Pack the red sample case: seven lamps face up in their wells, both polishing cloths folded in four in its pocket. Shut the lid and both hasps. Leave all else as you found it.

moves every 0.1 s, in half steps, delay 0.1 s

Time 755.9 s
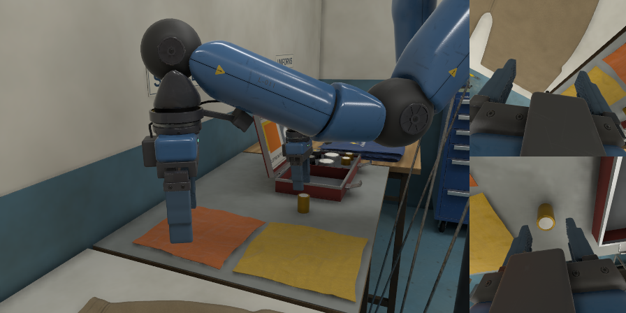C517 R547598495508600496545499589055e621541495 L480561369500600500494500600094e556525380

hold
hold
hold
R500504500
R500512500
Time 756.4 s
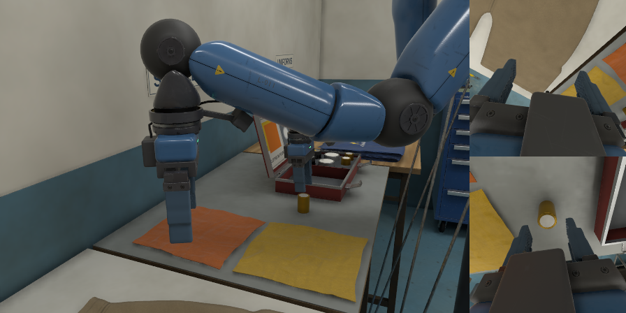C517 R547598494508600496545500589055e622541495 L480561369500600500494500600094e556525380

R500520500
R500528500
R500528500
R502526499
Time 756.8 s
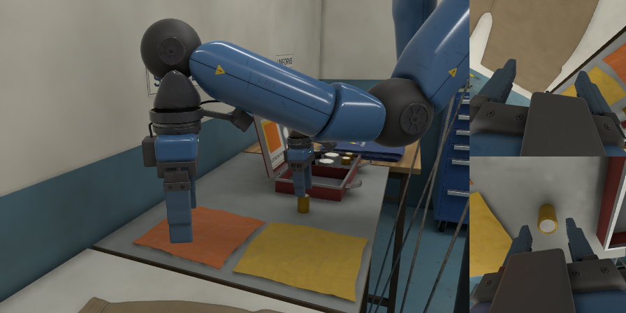C517 R547603494508600496545500589055e622541495 L480561369500600500494500600094e556525380

R502518499
R500512500
hold
hold
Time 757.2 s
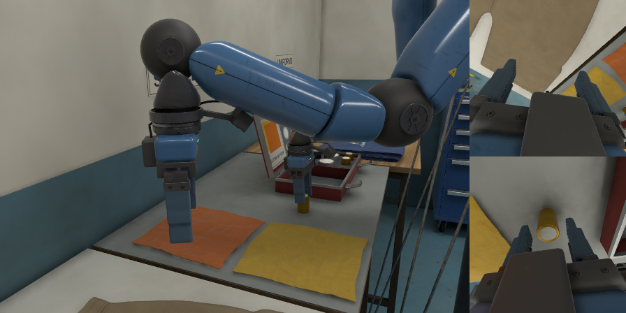C517 R547607494508600496545500589055e622541495 L480561369500600500494500600094e556525380

R500500500500498503473
hold
R500498500500500500500
hold
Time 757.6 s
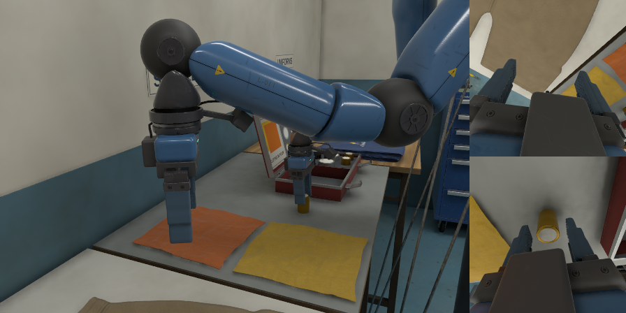C517 R547607494507600496544501590055e622541495 L480561369500600500494500600094e556525380

R500500500
hold
hold
hold
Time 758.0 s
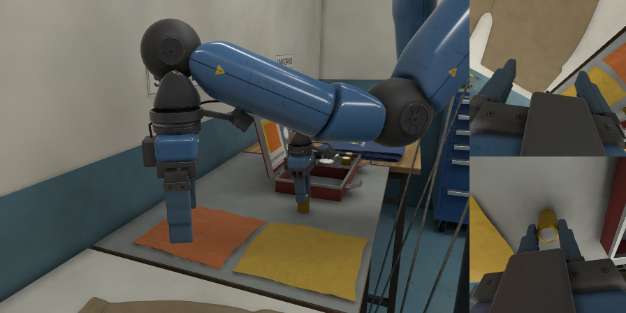C517 R547607494508600496544500590033e622541495 L480561369500600500494500600094e556525380

R501500502500500500493
R501500502500500500504
R502500499
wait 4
R500486500
R500470503
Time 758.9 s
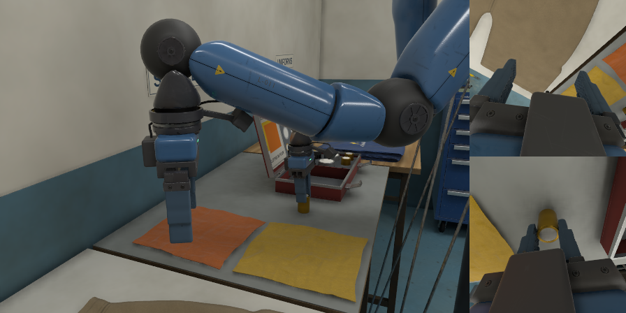C517 R547606494508600496544500590033e622541495 L480561369500600500494500600094e556525380

R498450511
R495438523502502499500
R486446546
R484462570
